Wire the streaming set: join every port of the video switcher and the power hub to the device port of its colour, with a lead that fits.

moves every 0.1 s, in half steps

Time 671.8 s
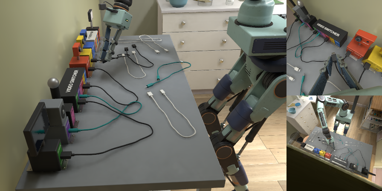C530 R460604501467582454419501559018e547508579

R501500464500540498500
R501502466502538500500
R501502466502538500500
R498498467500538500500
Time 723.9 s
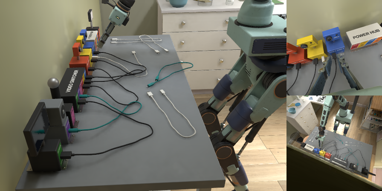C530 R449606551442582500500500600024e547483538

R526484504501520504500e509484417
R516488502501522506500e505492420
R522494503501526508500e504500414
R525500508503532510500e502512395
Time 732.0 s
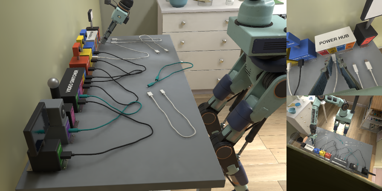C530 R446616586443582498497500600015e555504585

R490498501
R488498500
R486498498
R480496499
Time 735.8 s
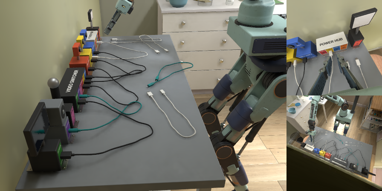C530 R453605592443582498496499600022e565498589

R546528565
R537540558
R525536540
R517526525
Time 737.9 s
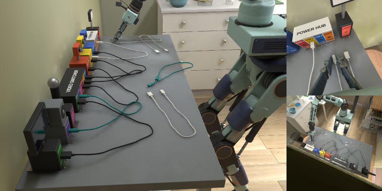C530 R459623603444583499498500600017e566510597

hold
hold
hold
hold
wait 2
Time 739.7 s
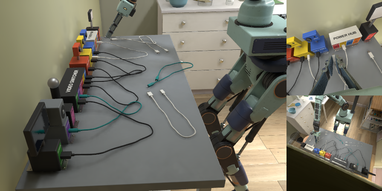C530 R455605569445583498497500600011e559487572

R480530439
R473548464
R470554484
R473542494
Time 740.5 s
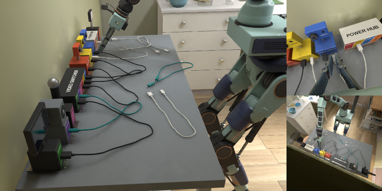C530 R447617560445583498497500600011e546494562

R500498500
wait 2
R494496501500498502500
R488494502
R488498500498498502500
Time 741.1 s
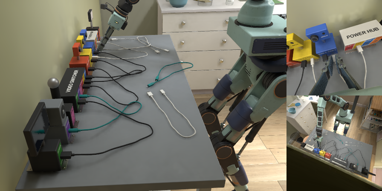C530 R446616560444583498497500600011e546494563

R490500499
R490498499
R484498500
R480498499
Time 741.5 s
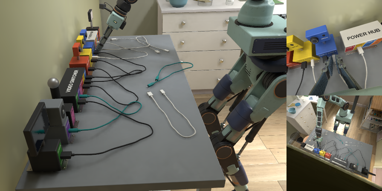C530 R444616560445583497496501600011e546496565

R474496498
R468494498
R464492499
R464492499
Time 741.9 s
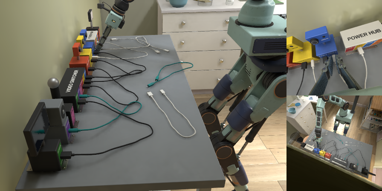C530 R444616560447585497496501600011e546498567

hold
hold
hold
hold
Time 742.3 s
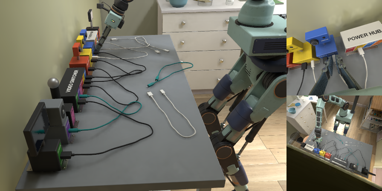C530 R443616560447585497496501600011e545498567

hold
hold
hold
R486492500
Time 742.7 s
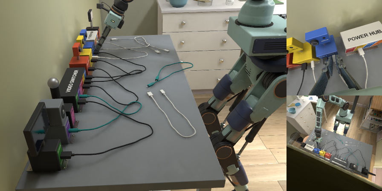C530 R443616560447585497496501600011e545498567

R498492500
R502492500
R504492501
hold
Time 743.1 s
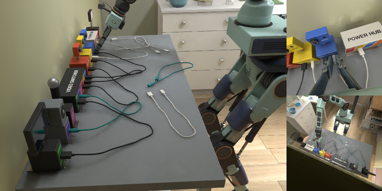C530 R443616560444583497496501600011e546496565

hold
hold
R502492500502500502510
R500492500502500502507
hold
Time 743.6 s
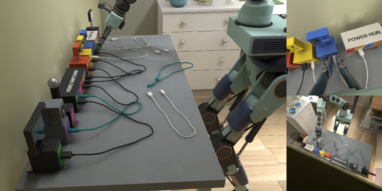C530 R443614560443582497496500600018e546495564

hold
hold
hold
hold
hold
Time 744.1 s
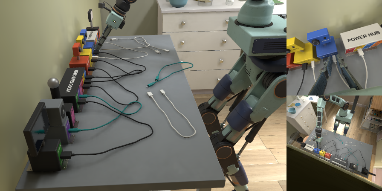C530 R443615560443582497496501600018e546495564

R508488499
R516472502
R526450514
R537444527500496500503
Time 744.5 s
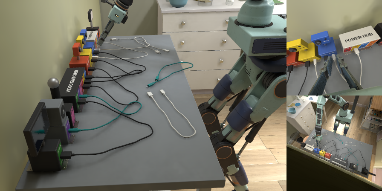C530 R447607562443582497496500600018e550491565

R535460557500492500500
R525486584500490500505
R519502599498488500500e562556620
R518506601498488500500e563570614
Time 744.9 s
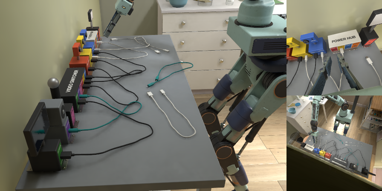C530 R453604577444583494489500599023e563494585

R518506601500488502500e560570595
R517508597500488502504
R517510599500488502500
R517516597500488500500
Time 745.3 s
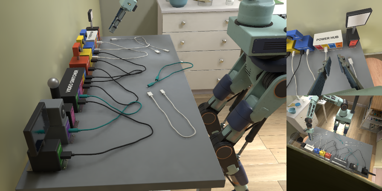C530 R457606602444582488479501598027e575510603

R516526589502492500500
R514534577502496502500
R509532556
R505524535500500500500
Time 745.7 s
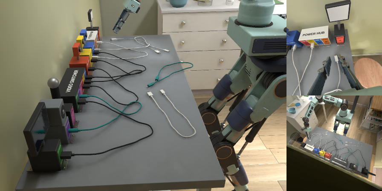C530 R460613617444582486476500597027e579523609

R502512514
hold
hold
hold
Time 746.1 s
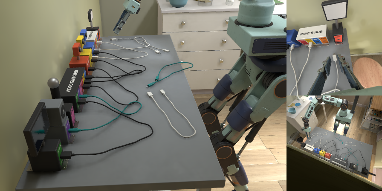C530 R460614618444582486476500597027e579524610

hold
R494512497500500498496
R490524497500502498500
R490534497500502498500
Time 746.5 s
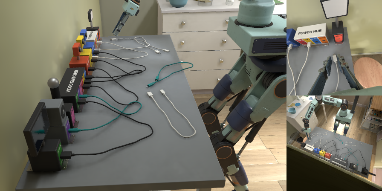C530 R459617617445583487477500597023e577525609

R492538497500502498500
R494534497500502498500e488520498
R498524500e496518501
R500512500
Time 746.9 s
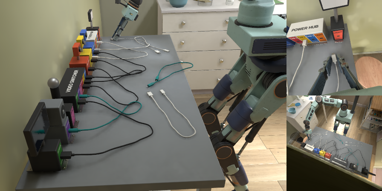C530 R458623617446583487478501597023e575530609

hold
hold
hold
R500506500500500500490
R500506500500500500490
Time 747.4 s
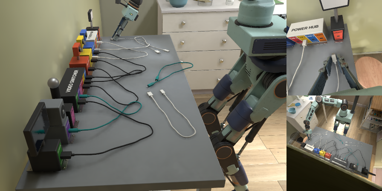C530 R458623617445583488478500598019e575530609

R500506500498500500490
R500504498498500498492
R500504498500500498492
R500504498500500500492
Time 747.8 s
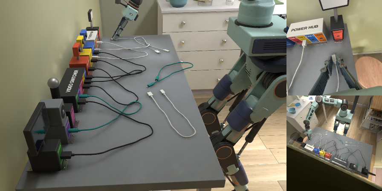C530 R458623617446583488478500598015e575530609

hold
hold
R500486498
R501464496
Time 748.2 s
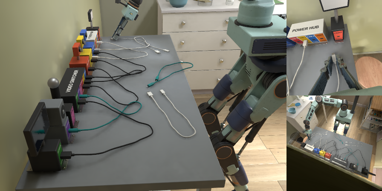C530 R458621617446583487478500598015e575529609

R498436488500502500500
R494426471500508500500
R490444440500516500500
R483476415500522500500
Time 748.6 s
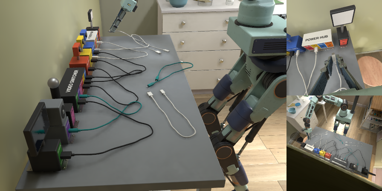C530 R456608607444583492487500599015e575515605

R475506414500522500500
R469526433500516498500
R465538461500510500500
R465538487
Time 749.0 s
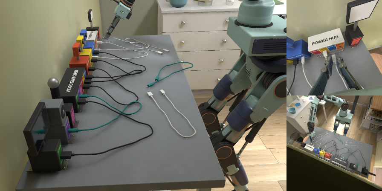C530 R449614595444583498497500600015e562506592

R474524498
R486510500e493522507
R494500499e499512508
Re500502502
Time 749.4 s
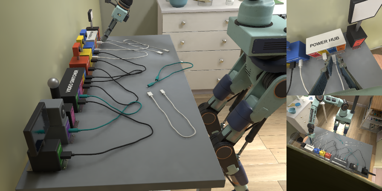C530 R446616595444583498497500600015e559510592

hold
R500500500
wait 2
R494498501
R488496502498500500500
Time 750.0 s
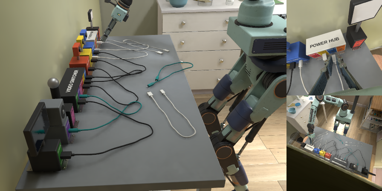C530 R446616595444583498497500600015e559510592

R486498500
R490500501
R488500498
R484498498
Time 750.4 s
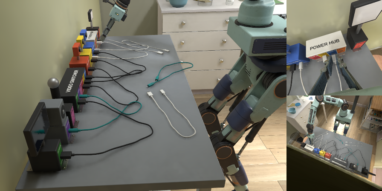C530 R444616595445583498497501600015e558512593

R478496499
R472496498
R468494500
R464492499
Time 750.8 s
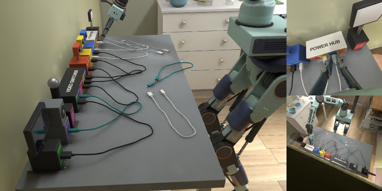C530 R443616595447585497497501600015e556514592

R464492499
hold
R466494499
hold
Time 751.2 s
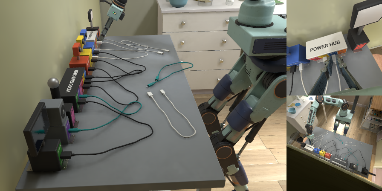C530 R442616595448585497497501600015e556515592

hold
hold
hold
hold
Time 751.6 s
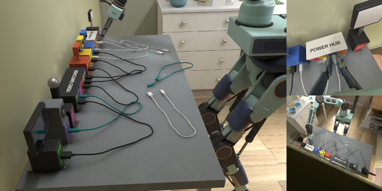C530 R442616595447585497497501600015e555515592

R486492500
R498492500
R502492500
R504492501
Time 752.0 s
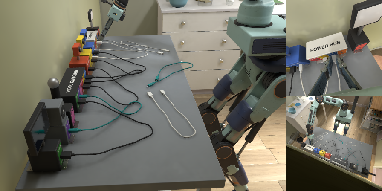C530 R442616595445583498497501600015e557513592

hold
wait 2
R502492500500500502510
R500490500500500502507
R500492500
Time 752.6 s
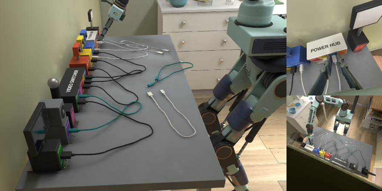C530 R442615595444583498497501600023e557513592

hold
hold
hold
hold
hold
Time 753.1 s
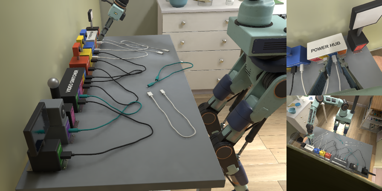C530 R442615595444583498497501600022e557513592

R508486501
R518470500500498500500
R533450498500492500500
R545446498500484498500
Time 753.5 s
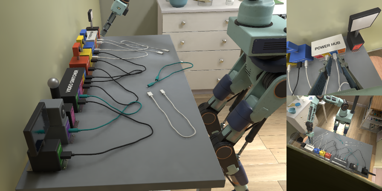C530 R447607595444583496493501600022e562508593

R547460494500474500500
R542482492500466500500
R538496491500462500500
R534500490498462500500
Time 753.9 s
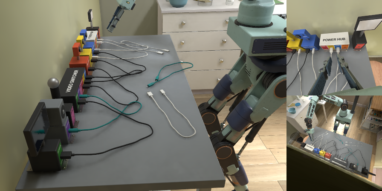C530 R456603593447583482468500595022e574510602

R534502490498462500500
R533502492500462500500
R534502490500462500500
R534502488498462500500
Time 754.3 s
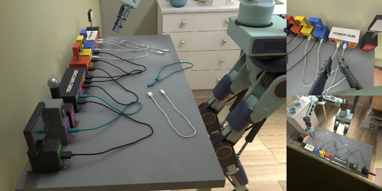C530 R463603591453583469446500584022e580519608

R534502490498462500500e512546518
R534502490500462500500
R533502492500462500500
R534502490500462500500
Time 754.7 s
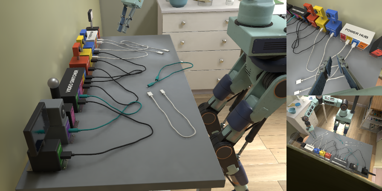C530 R471604589465583456422500562022e582527611

R534502488500462500500
R534502490500462500500
R534502488498462500500
R534502490500462498500
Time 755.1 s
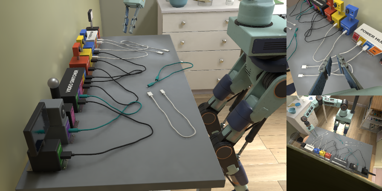C530 R479604587479582447407500537022e580531611

R534502490500462498500
R534502488500462500500
R534502490500462500500
R534500490500462500500e485512494
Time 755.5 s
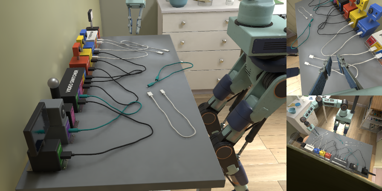C530 R486604584495582444400500509022e576533610

R534500490500462498500e481516493
R534502490500462498500e481506491
R534502490498464500500e483504494
R534502488500462500500
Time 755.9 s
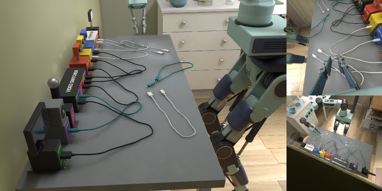C530 R494605582511582444402500481022e573535609

R534502488500462500500
R534502488500462498500
R536502491500462498500
R534502490500462500500
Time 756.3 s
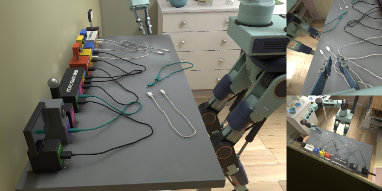C530 R501605580527582450412500453022e570535607

R534500490500462500500
R534502490500464498500
R538504487500462498500e494504497
R540508487500464500500e498490498
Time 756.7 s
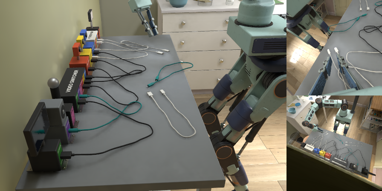C530 R508605578539582458426500433022e568534606

R551520485498468500500e510478501
R557530484498474500500
R551532485500484500500
R534526490
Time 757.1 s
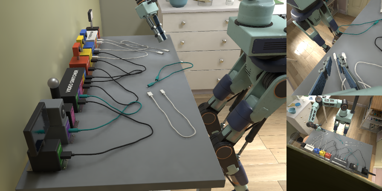C530 R520612574546582466441500419022e572531608

R515514496
hold
hold
hold
hold
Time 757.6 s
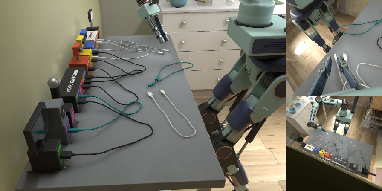C530 R521613574546582466441500419022e573531609

R503510496502502500500
R505522495504502503500
R505534495505502505500
R503538496505502505500
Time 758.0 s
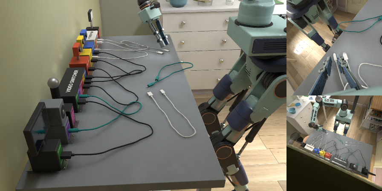C530 R522618573544584468440501420022e574532609

R500532498
R500524500
R500514500
hold
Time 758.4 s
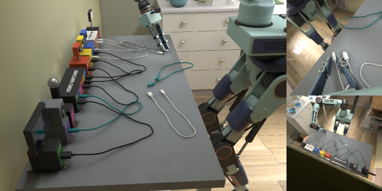C530 R522623573543584469439501420022e574534609

hold
R500500500500502500478
hold
hold
hold
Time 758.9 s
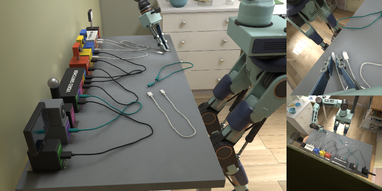C530 R522623573543584468439501421012e574534609

hold
hold
hold
hold
R500480500e504492501
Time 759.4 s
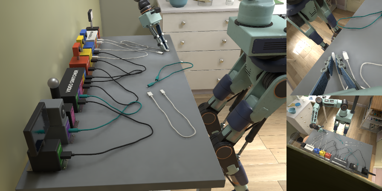C530 R522623573543584468439501421011e574534609

R500458500e508482501
R495432503500504500500e512468500
R491418507500510500500e512458498
R480434515500522500500e512472500
